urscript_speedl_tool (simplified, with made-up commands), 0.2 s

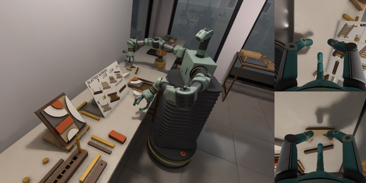R -11 760 1657, 0 100 0, 84 0 54, 43, tips 0 -29 146, 26 15 146, -25 14 146. L 80 713 845, -57 82 -8, -75 -56 -35, 47, tips 0 31 146, 27 -16 146, -27 -16 146. Base. Camera 827, 6 57 82, 99 -11 0

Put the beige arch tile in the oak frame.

right: speedl(in_tool([0.003, -0.011, 0.117, 0.00, -0.01, -0.04]), a=5)
right: rq_move(179)
right: set_thumb([0.000, 0.000, 0.000])
right: set_index([0.000, 0.000, 0.000])
right: set_middle([0.000, 0.000, 0.000])
left: speedl(in_tool([0.000, 0.000, 0.000, 0.00, 0.00, 0.00]), a=5)
left: rq_move(171)
left: set_thumb([0.000, 0.000, 0.000])
left: set_index([0.000, 0.000, 0.000])
left: set_middle([0.000, 0.000, 0.000])
set_base([0.000, 0.000, 0.00])
